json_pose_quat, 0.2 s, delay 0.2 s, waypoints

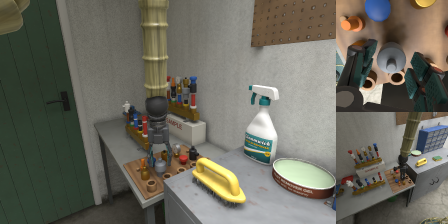R 596 -332 70, 0 0 -100, 29 -96 0, 58. Camera 16 -543 449, 92 27 -28, 27 -96 -4
{"arm": {"position": [0.596, -0.332, 0.070], "rotation": [0.002, 0.989, 0.146, 0.000], "gripper": 0.058}}

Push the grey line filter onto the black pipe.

{"arm": {"position": [0.596, -0.331, 0.046], "rotation": [0.000, 0.989, 0.146, -0.002]}}
